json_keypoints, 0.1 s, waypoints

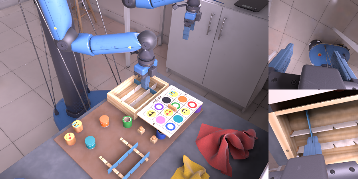R 417 -118 798, 0 0 -100, -29 -96 0, 1. L 481 300 855, 0 0 -100, 0 -100 0, 94. Base. Camera 702 -821 1490, -31 65 -69, 90 43 0
{"right": {"points": [416.6, -118.1, 917.5, 419.6, -108.0, 797.5, 413.7, -127.9, 797.5]}, "left": {"points": [480.6, 300.4, 975.0, 480.6, 243.3, 855.0, 480.5, 357.3, 855.0]}, "base": [0.0, 0.0, 0.000]}

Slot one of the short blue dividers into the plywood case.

{"right": {"points": [416.9, -118.6, 917.0, 421.7, -100.8, 797.1, 411.7, -135.1, 796.9]}, "left": {"points": [480.7, 300.3, 975.1, 480.7, 243.3, 855.1, 480.7, 357.3, 855.1]}, "base": [0.0, 0.5, 0.000]}
